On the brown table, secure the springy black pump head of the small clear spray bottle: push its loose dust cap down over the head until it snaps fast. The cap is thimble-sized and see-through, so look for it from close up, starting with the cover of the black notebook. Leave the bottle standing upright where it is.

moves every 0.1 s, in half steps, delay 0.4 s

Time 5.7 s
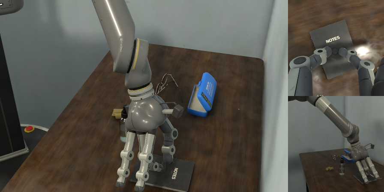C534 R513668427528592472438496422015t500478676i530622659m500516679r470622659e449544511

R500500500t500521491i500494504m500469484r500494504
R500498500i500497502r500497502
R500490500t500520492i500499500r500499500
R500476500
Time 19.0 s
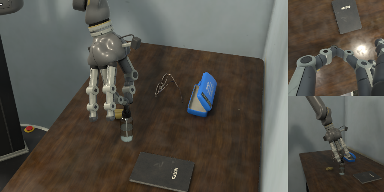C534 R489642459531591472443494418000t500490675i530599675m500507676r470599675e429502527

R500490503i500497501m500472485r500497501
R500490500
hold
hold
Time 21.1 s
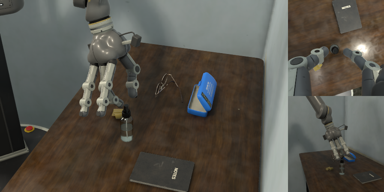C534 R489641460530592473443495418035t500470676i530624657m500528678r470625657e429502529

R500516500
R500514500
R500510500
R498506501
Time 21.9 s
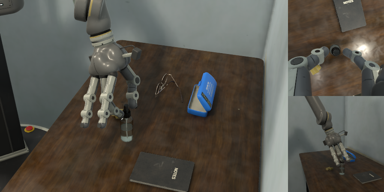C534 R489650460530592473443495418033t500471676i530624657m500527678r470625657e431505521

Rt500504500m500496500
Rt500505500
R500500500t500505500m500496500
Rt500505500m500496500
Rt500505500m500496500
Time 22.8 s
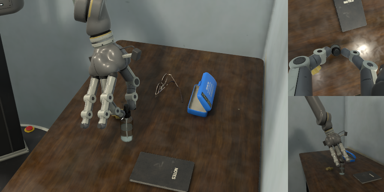C534 R489650460530592473443495418020t500477676i530624657m500521678r470625657e431505521

Rt500505498i500494505m500491497r500494505
hold
Ri500496503r500496503
Ri500497502m500493498r500497502
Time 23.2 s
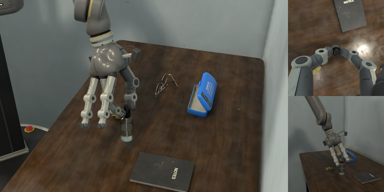C534 R489650460530592473443495418017t500480676i530624657m500520678r470624657e431505521

Ri500498502r500498502
R500502500
R500506500502500499500
R497508500506500495500
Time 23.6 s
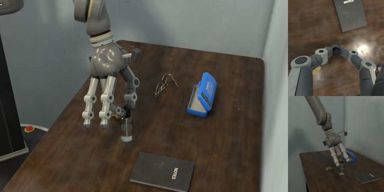C534 R489650460530592473443495418016t500480676i530617663m500519678r470617663e431505521

R497506500509500493500
R499504498
hold
R501508504498498504500
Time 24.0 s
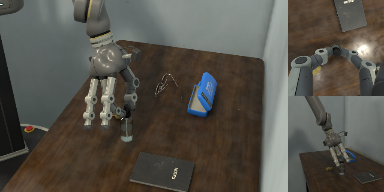C534 R489650460531591474443497418016t500480676i530617664m500519678r470617664e429504517

R501506502492500509500
R502506503487500510500
R504504505487500510500
hold
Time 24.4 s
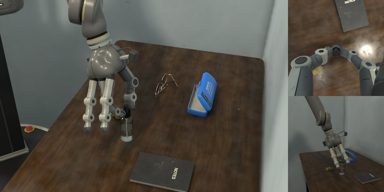C534 R488650460533591476443499418016t500480676i530617664m500519677r470617664e427504514

hold
R499506498503500498500
R499504498508500494500
R498504497508500494500
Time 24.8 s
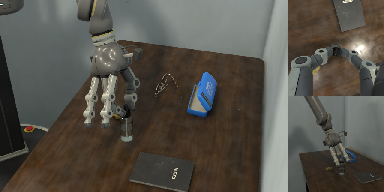C534 R489650461527591469443489418016t500480675i530617664m500520678r470617664e434507528

hold
R501504502
hold
hold
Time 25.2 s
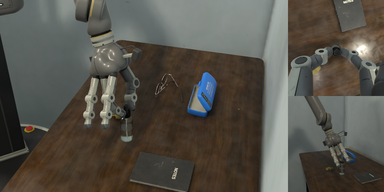C534 R489650460530591473443494418016t500480675i530617664m500519678r470617664e430505520

hold
hold
Re503504500
R499506498506500495500e487496464
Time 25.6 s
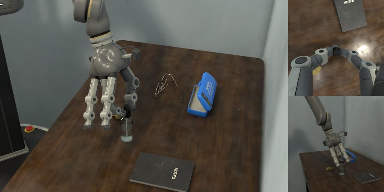C534 R489650460530591473443495418016t500480675i530617664m500519678r470617664e430505520

R498506497513500490500e466488425
R498504497511500491500
hold
R502506503497498505500
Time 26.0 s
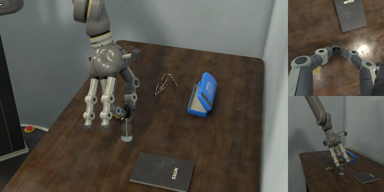C534 R489650460532591474443497418016t500480675i530617664m500520678r470617664e429504517

R502506503489500512500
R502506506487500513500
R502506503487500513500
R503504500489500509500
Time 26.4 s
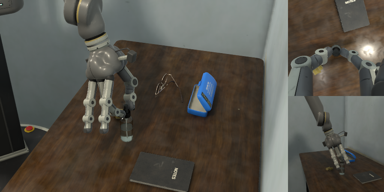C534 R488650460534591477443501418016t500480676i530617664m500519677r470617664e427504513

hold
R499506498503500498500
R498506497509500493500m500491497
R499502498508500494500
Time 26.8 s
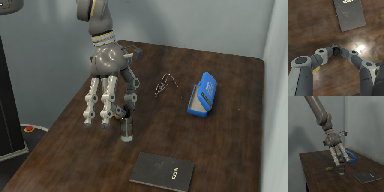C534 R489650461527591469443489418016t500480675i530617664m500520678r470617664e435509531

hold
R501504502502500499500t500505499i500499501r500499501
hold
hold
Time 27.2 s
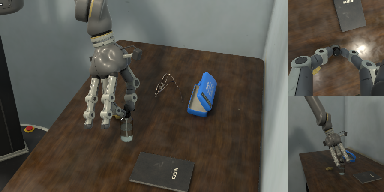C534 R489650460530591472443494418016t500480675i530617664m500519678r470617664e432506523

Ri500501499m500492498r500501499
hold
R499502498
R500500500
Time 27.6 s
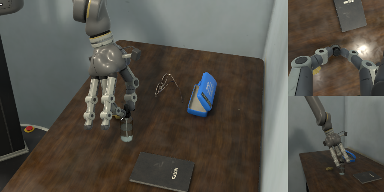C534 R489650460530591473443495418016t500480676i530616664m500519678r470616664e431505522

R500498500
R500496500
R500494500
R500494500
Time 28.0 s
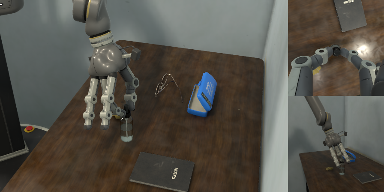C534 R489650460530591473443495418016t500480676i530617663m500519678r470617663e431505522

R500496500
hold
hold
R500504500
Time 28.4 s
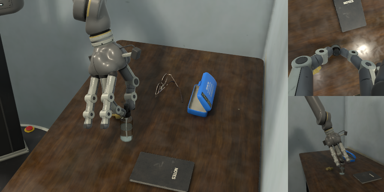C534 R489649460530591473443495418015t500480676i530617663m500519678r470617663e431505523

R500508500
hold
R500502500
hold
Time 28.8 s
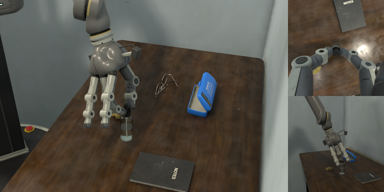C534 R489649460530591473443495418015t500480676i530617663m500519678r470617663e431505523

hold
Rt500502499m500496499
Rt500499500m500499500
Rt500498500m500501500
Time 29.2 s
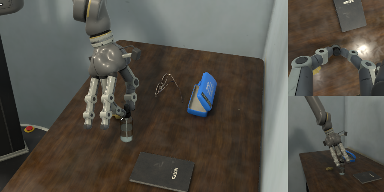C534 R489650460530591473443495418015t500480676i530617663m500519678r470617663e431505522

Rt500497500m500503500
Rt500496500m500504500
Rt500493500i500502498m500507500r500502498
Ri500505496m500506500r500505496
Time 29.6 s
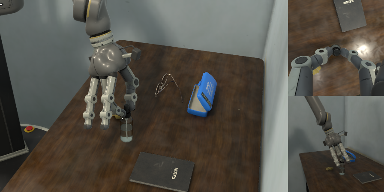C534 R489650460530591473443495418017t500479676i530617663m500520678r470617663e431505522

Ri500506495r500506495
Ri500505496m500501500
Rm500499500r500503497
hold
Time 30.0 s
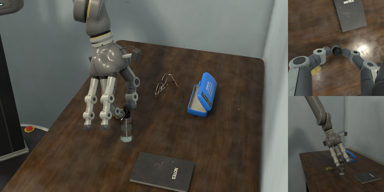C534 R489650460530591473443495418029t500473676i530619662m500526678r470619661e431506522

hold
R499494498
R498486497i500500499
R497484500
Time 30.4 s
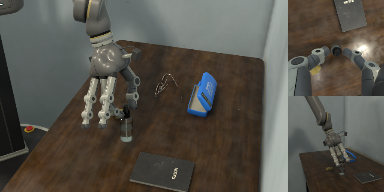C534 R489650460530591473443495418032t500472676i530624657m500527678r470624657e431505522

R497486500i500501499
R499490498
R500492497
hold
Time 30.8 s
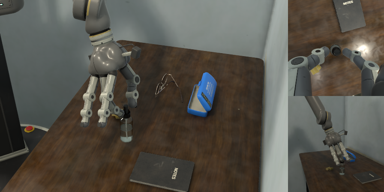C534 R488647460530591473443495418031t500472676i530623658m500526678r470624657e431504524

hold
hold
Rt500505500m500496500
Rm500495500
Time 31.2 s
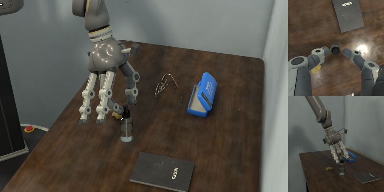C534 R488646460530591473443495418031t500472676i530625657m500526678r470624657e431504526

Rt500505500m500495500
Rt500505500m500495500
Rt500505500m500495500
Rt500505500m500495500
Rt500505500m500495500
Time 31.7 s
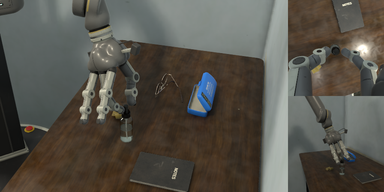C534 R488646460530591473443495418023t500476676i530625657m500522678r470624657e431504526

Rt500507497i500497502m500489495r500498502
Rt500514494i500493506m500477490r500495505
Rt500520490i500493506m500469483r500493506
Ri500492506m500470485r500492506
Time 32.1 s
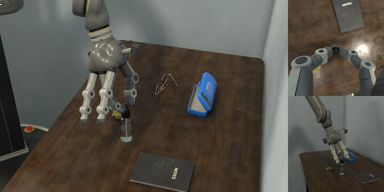C534 R488646460530591473443495418016t500480676i530625657m500519679r470624657e431504526

Rt500520491i500492506m500469485r500492506
Ri500492505r500492506
Ri500492505r500492505
Ri500492505r500492505
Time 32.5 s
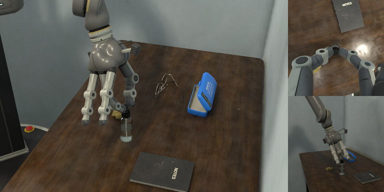C534 R488646460530591473443495418012t500482675i530617663m500517678r470617663e431504526

Ri500492505r500492505
R500496500i500492505r500492505
R500494500i500491504r500493504
hold
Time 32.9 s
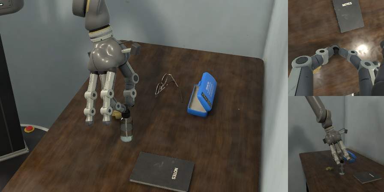C534 R488646460530591473443495418012t500482675i530607670m500517678r470607670e431504526

Ri500495502
hold
Rr500498501
hold
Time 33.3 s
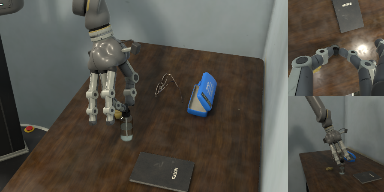C534 R489645460530591473443495418012t500482675i530596675m500517678r470599675e431504526

R498502501
R498506501
R500508500
R500510500
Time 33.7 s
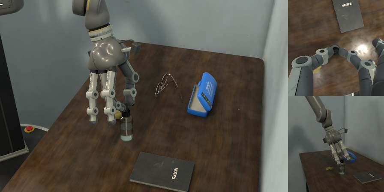C534 R489645460530591473443495418012t500482675i530594676m500517678r470598675e431504526

R500510500
R500510500
hold
R498510501
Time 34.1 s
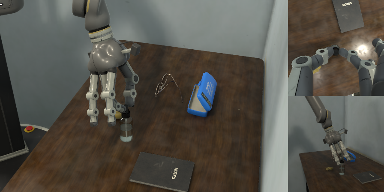C534 R489646460530591473443495418012t500482675i530594676m500517678r470597676e431504525

hold
hold
R499504498
R499500498
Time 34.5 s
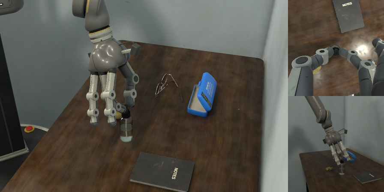C534 R489646460531591473443495418012t500482675i530594676m500517677r470597676e430504524

R500500500
hold
hold
R500500500
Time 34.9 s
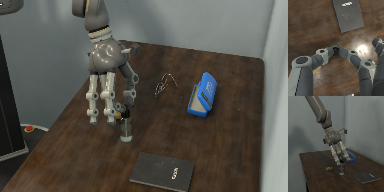C534 R488646460530591473443495418012t500482675i530594676m500517678r470597676e430504525

Rt500515494m500476489
Rt500505498m500491497
Rt500499500m500501500
Rt500498500m500502500
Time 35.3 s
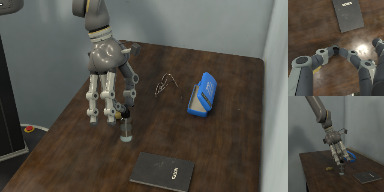C534 R488646460530591473443495418012t500482675i530594676m500517678r470597676e431504525

Rt500497500m500503500
Rt500496500m500503500
Rt500493500i500514493m500506500r500513492
Ri500517491r500517490
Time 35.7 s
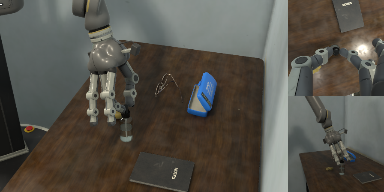C534 R488646460530591473443495418016t500480675i530594676m500520678r470597676e431504525

Ri500520488m500503500r500516490
Ri500517488r500515489
Ri500512491r500511491
Ri500507494r500508493
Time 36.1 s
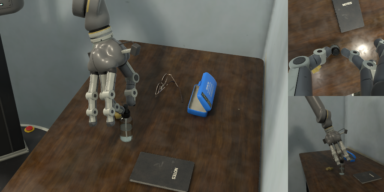C534 R488646460530591473443495418027t500474675i530605671m500525678r470608670e431504525

Ri500504497
hold
Ri500501499r500501499
hold
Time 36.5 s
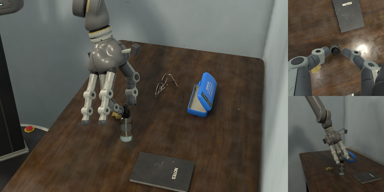C534 R488646460530591473443495418030t500472675i530622659m500526678r470623659e431504525

R498506501
R498512501
R500512500
R500510500
R498510501
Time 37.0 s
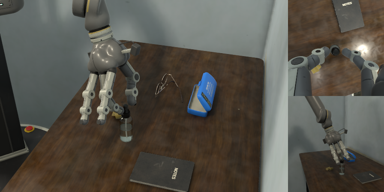C534 R488647460530591473443495418030t500472675i530624657m500526678r470624657e431504525

hold
R500502500
hold
hold
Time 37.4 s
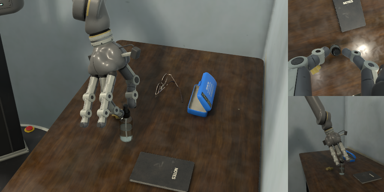C534 R488649460530591473443495418030t500472675i530624657m500526678r470624657e431505522

Rt500504500m500495500
hold
Rt500504500m500495500
Rt500504500m500495500
Rt500504500m500495500
Rt500504500m500495500
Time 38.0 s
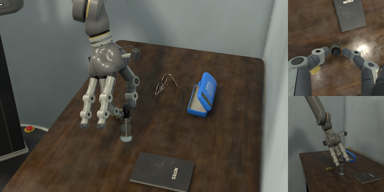C534 R488650460530591473443495418028t500473675i530624657m500525678r470624657e431505522

Rt500502499m500494498
Rt500503499i500497503m500492497r500497503
Rt500505499i500495505m500491497r500495504
Ri500494505r500494505
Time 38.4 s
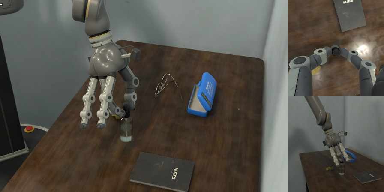C534 R488649460530591473443495418017t500478676i530624657m500519678r470624657e431505522

Ri500498502r500495504
Rt500505498
hold
R498502501
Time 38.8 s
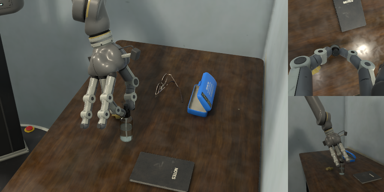C534 R488649460530591473443495418015t500478676i530622660m500517678r470621660e431505522

R498506501
R498508501497500502500
R501508502491500507500
R501508504487500510500
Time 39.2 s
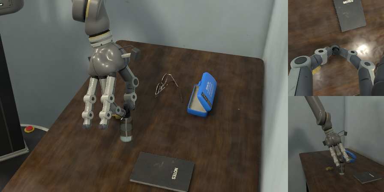C534 R488649460530591473443495418015t500479676i530620661m500517678r470617663e431505522

R501508504486500511500
R501506502487500510500
Rm500490496
Rt500505499i500499500m500488495r500498501
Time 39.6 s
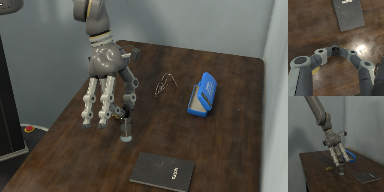C534 R488650460528591469443489418015t500479675i530620661m500518678r470617663e435508530

R499504498
R499504498t500506499i500499500m500486495r500498502
R499504498497500502500t500507498i500502498m500485494r500498502
R500504500494500505500t500508498i500503497m500484494r500497502
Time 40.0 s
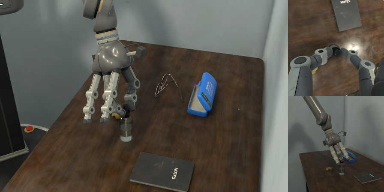C534 R489650461523590463444481419015t500480675i530620661m500519679r470617663e438512540

R501504502491500507500i500504497m500483493r500497502
R501504502491500507500t500509497i500504497m500481492r500498502
R500502500492500506500
Rt500510497i500502498m500479491r500497502
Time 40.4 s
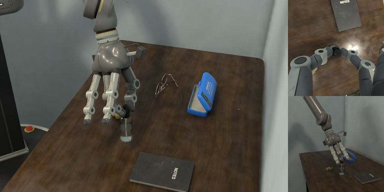C534 R488650460522590462444480420015t500480675i530613667m500518678r470614665e439514544

Rt500511496i500501499m500478490r500500499
Rm500477490r500500499
Rt500512496m500476489r500497501
R499502498t500506498i500502499m500487495r500498502
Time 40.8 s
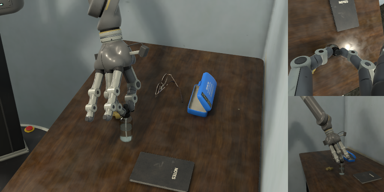C534 R489650461519588457445473421014t500480675i530614666m500518678r470612667e441519552

R498502497t500499500i500501500m500499500r500500501
R496502495t500498500m500501500r500501500
R496500495t500497500m500502499
R498498497t500496500m500503499
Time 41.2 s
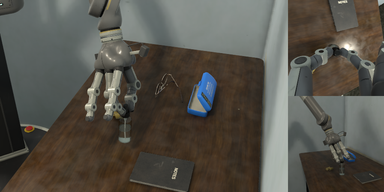C534 R489650461519588457445473421014t500481675i530612668m500518678r470609668e441519552

R496496495502500499500t500492500i500504497m500508499r500504497
R495496494506500495500t500492501i500508494r500509493
R495494494511500491500t500495501i500506495m500504500r500511492
R498490494514500489500t500498501i500506495r500509493
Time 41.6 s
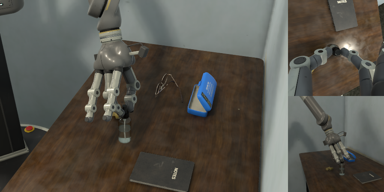C534 R488650460518588457445473421019t500478675i530612668m500521678r470610669e441519551

R498486497517500489500i500505496r500506495
R498486497517500489500i500509492
R498488497515500490500i500505496r500503497
R500490497511500491500i500504496
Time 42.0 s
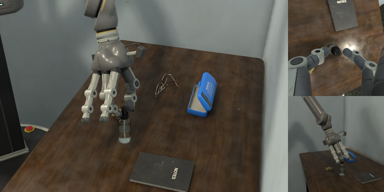C534 R487649459522590462444480420033t500471675i530616664m500528678r470620661e437511539

Ri500503497r500504497
Rr500504496
Rr500502498
hold
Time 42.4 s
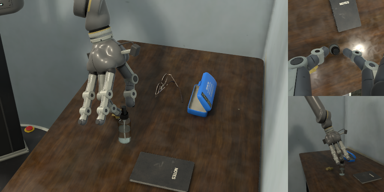C534 R487646458529591472443493418034t500470676i530622659m500528678r470622660e430504525

Rt500505500m500495500
hold
Rt500505500m500495500
Rt500505500m500495500
